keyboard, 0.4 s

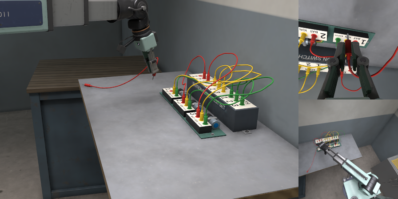R 12 337 1215, 27 95 16, -51 0 86, 11. Base. Camera 478, 0 35 94, 100 0 0

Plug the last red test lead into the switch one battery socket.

> d45 f44 w43 i4 e10 l9 x11
